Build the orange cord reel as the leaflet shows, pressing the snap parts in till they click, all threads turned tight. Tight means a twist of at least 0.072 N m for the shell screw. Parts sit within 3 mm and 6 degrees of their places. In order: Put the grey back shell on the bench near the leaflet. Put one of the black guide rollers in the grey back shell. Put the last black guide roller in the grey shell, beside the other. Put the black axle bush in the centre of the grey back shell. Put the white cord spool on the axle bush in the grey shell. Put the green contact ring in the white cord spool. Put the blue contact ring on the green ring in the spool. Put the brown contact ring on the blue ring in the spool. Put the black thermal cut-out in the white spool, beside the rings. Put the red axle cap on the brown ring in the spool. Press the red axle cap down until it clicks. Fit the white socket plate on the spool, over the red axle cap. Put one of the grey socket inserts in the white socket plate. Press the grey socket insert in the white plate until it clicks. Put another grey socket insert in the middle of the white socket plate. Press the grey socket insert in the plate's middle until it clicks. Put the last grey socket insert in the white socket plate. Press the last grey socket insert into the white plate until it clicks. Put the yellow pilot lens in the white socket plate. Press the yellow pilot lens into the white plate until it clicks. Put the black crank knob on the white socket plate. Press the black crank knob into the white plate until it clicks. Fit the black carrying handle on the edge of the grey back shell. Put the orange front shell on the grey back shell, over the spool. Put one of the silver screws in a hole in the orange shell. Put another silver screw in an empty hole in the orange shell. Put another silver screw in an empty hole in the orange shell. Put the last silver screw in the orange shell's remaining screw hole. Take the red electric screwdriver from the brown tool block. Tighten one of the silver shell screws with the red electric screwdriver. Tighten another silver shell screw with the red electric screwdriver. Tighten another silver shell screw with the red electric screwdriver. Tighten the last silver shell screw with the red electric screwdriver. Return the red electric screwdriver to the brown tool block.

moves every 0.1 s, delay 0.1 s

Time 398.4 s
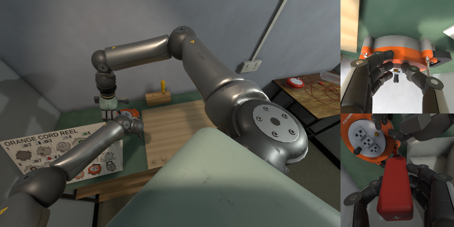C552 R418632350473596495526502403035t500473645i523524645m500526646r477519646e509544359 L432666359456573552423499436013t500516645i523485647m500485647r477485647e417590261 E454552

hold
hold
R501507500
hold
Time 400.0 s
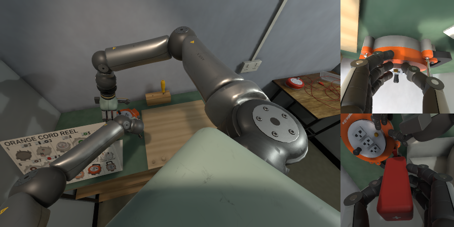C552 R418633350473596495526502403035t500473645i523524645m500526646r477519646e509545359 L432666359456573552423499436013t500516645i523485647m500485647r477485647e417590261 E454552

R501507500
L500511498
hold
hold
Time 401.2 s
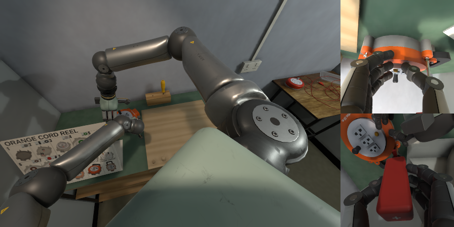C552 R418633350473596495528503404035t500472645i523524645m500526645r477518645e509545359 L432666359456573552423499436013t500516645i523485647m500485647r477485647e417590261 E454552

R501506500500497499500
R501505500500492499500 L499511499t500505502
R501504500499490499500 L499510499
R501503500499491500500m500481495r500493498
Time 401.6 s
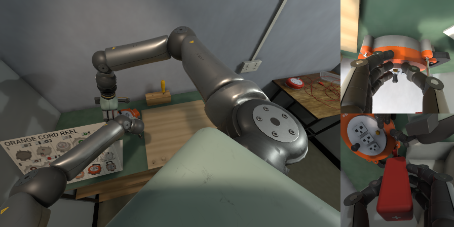C552 R419633350474596493536503407035t500473645i523524645m500526646r477518645e509545359 L432666359456573552423499436013t500516645i523485647m500485647r477485647e417590261 E454552

R500500500500495500500
R501496499
R500489499 Lt500504502
R501481501 L499510498
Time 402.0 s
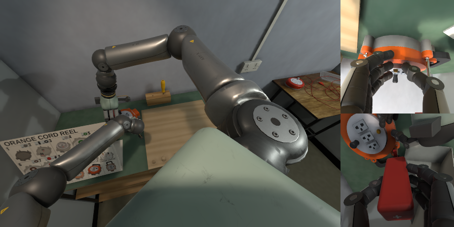C552 R419632350475596491542502409036t500473645i523525645m500526646r477518646e509544359 L433666358456573552423499436014t500517645i523485647m500485647r477485647e417589261 E454552

R507476506500504500500
R514473511500509500500
R521474519500513500500 Lt500504502
R527477524499515499500
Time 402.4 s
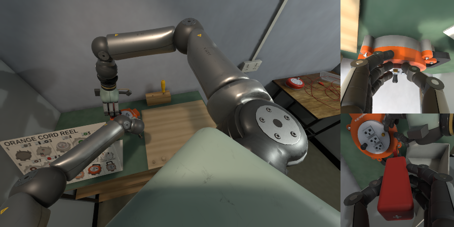C552 R423622354474596494533503406036t500473645i523525645m500526646r477518646e514540360 L433666358456573552423499436013t500517645i523485647m500485647r477485647e417590261 E454552

R531482528499517499500e529490504
R533488530500517499500
R530502527500516500500
R525515523500516500500
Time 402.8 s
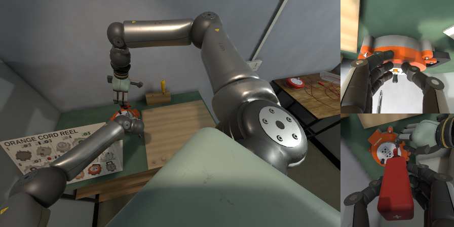C552 R437616367474597500508502400035t500473645i523525645m500526646r477518646e527536362 L432666358456573552423499436014t500517645i523485647m500485647r477485647e417590261 E454552

R516524514500514499500 Lt500503502
R507526506500511499500
R502522501500508499500
R500515500501506500500
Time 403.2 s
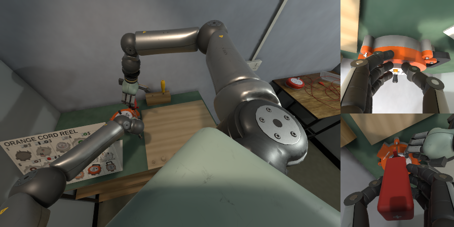C552 R443626372475597504489502401035t500473645i523525645m500526646r477518646e533542363 L432666358456573552423499436014t500517645i523485647m500485647r477485647e417590261 E454552

R500508499
R500501499
hold
hold
hold
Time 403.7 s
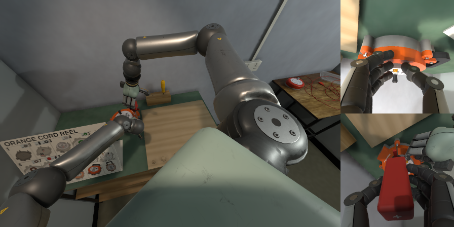C552 R443629372475597506485502401035t500473645i523525645m500526646r477518646e533544363 L432666358456573552423499436013t500516645i523485647m500485647r477485647e417590261 E454552

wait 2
R499499500
hold
R499499499
hold
R500499499
R501503499499501500500
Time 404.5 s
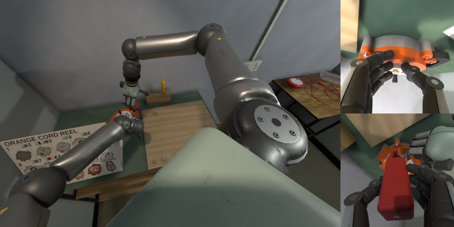C552 R443629372475597506485502401035t500473645i523525645m500526646r477518646e533544363 L432666358456573552423499436013t500516645i523485647m500485647r477485647e417590261 E454552

R501506498499503500500
R501507498
R500506499
R500507500500500499500
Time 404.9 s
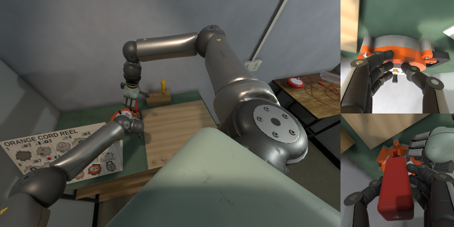C552 R443631372475597506482501402035t500473645i523525645m500526646r477518646e533545363 L432666358456573552423499436013t500516645i523485647m500485647r477485647e417590261 E454552

R500507500
hold
Lt500505503
R502508500
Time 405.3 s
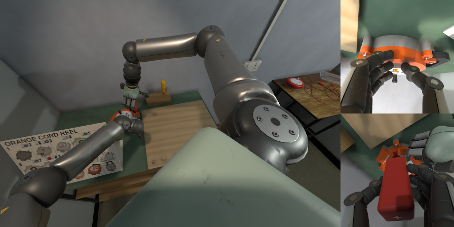C552 R443631372475597506482502402035t500473645i523525645m500526646r477518646e532545364 L432667359456573552423499436013t500516645i523485647m500485647r477485647e417590261 E454552

hold
Lt500505502
R501507499
hold
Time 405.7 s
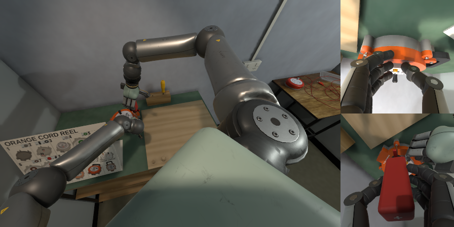C552 R443632372475597506482502402035t500473645i523525645m500526646r477519646e532546364 L432666359456573552423499436013t500516645i523485647m500485647r477485647e417590261 E454552

hold
R501505499
R501506499
hold
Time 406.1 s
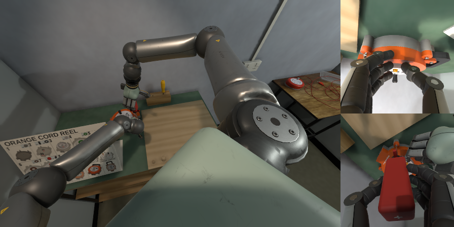C552 R443632372475597506482502402035t500473644i523525645m500527646r477519646e532546363 L432666359456573552423499436013t500516645i523485647m500485647r477485647e417590261 E454552

R501506499
R501507499
hold
hold
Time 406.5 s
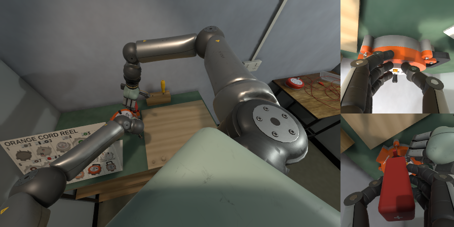C552 R443632372475597506482502402035t500473644i523525645m500527646r477519646e532546363 L432667359456573552423499436013t500516645i523485647m500485647r477485647e417590261 E454552

hold
hold
R501507499
hold
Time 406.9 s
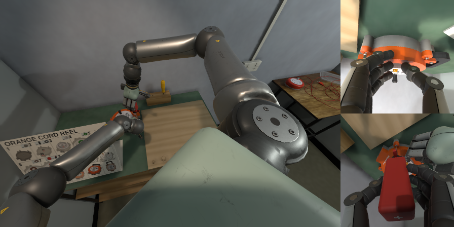C552 R443633372475597506482502402035t500473644i523525645m500527646r477519646e532546363 L432667359456573552423499436013t500516645i523485647m500485647r477485647e417590261 E454552

hold
hold
hold
R501507499
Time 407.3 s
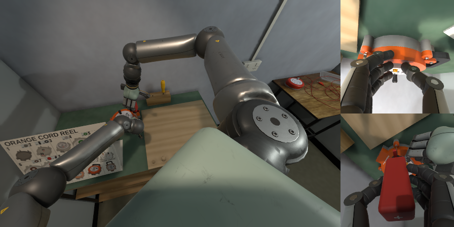C552 R443633372475597506482502402035t500473644i523525645m500527646r477519646e532546363 L432667359456573552423499436013t500516645i523485647m500485647r477485647e417590261 E454552

hold
hold
R502507500
hold
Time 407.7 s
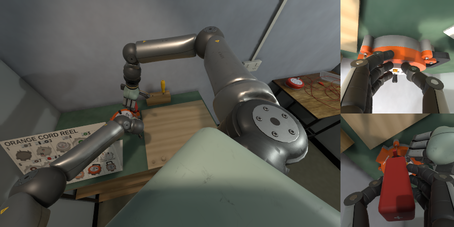C552 R443633372475597506482502402035t500473644i523525645m500527646r477519646e532546363 L432667359456573552423499436013t500516645i523485647m500485647r477485647e417590261 E454552

hold
R501507499
hold
Lt500506502
